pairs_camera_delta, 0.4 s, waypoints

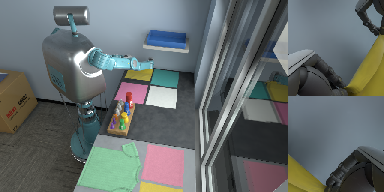R 63 -305 1964, 7 34 94, 17 -93 32, 0, tips 15 30 124, 21 44 123, 6 42 123. L -126 -328 1982, 28 42 86, -59 78 -19, 0, tips 16 -33 123, 21 -44 124, 4 -43 124. Base. Camera 1193, 2 -73 -68

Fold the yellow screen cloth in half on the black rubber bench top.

R: position x=+2 y=+9 z=-7 rotation rx=-2.9 ry=-0.1 rz=+0.7 thumb thumb_x=+2 thumb_y=+25 thumb_z=-10 index index_x=-3 index_y=-13 index_z=-7 middle middle_x=-2 middle_y=-5 middle_z=-3 | L: position x=-3 y=+10 z=-8 rotation rx=-2.4 ry=-1.4 rz=+1.4 thumb thumb_x=+2 thumb_y=-22 thumb_z=-9 index index_x=-3 index_y=+15 index_z=-8 middle middle_x=+1 middle_y=+5 middle_z=-3 | base forward=+0 left=+0 turn_left=+0.0
